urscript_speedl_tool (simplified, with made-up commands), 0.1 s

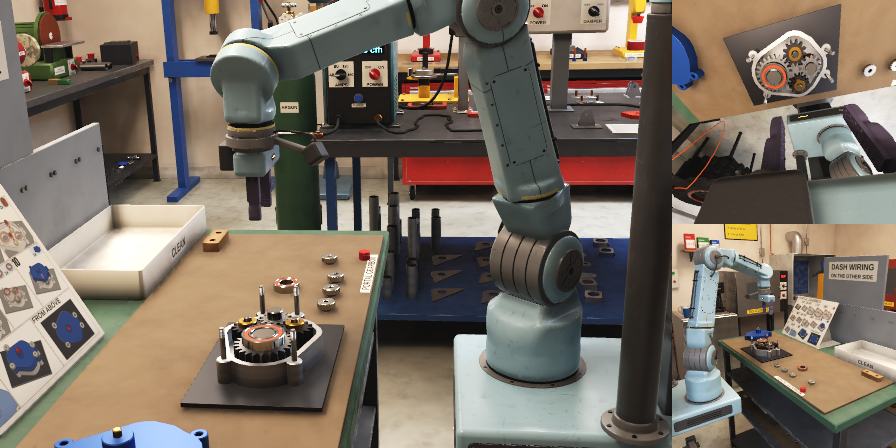R -120 314 1081, -1 100 0, 12 0 99, 59. Base. Camera 563, -1 30 95, 100 3 0

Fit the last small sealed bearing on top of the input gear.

speedl(in_tool([0.018, 0.214, 0.095, 0.00, 0.00, 0.00]), a=5)
rq_move(52)
set_base([0.000, 0.000, 0.00])
